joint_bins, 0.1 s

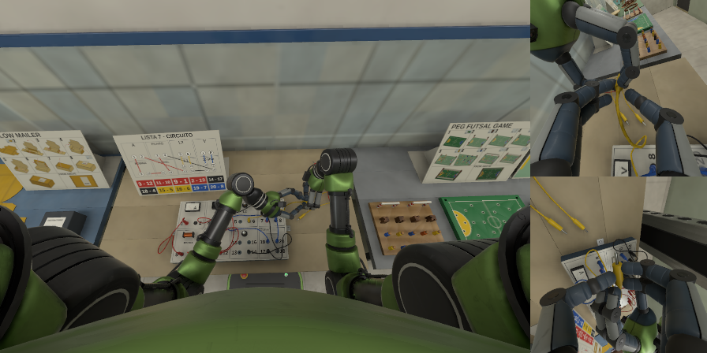R joints -4 -5 127 11 -108 -168, 354 -147 207, -46 21 -86, -89 -7 45, 6, tips 0 -12 128, 12 11 130, -12 11 130. L joints -26 -8 111 56 -102 1, 358 -124 211, 21 -90 -37, -89 -2 -45, 16, tips 0 17 145, 12 -16 146, -12 -16 146. Torso joints 716. Base. Head 0 62. Camera 95 0 905, 47 0 -88, 0 -100 0

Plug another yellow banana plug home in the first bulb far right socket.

128 128 128 128 128 128 0 128 128 128 128 128 128 128 128 128 128 128 128 128 128 128 17 128 127 128 128 129 128 128 129 128 128 128 128 128 128 128
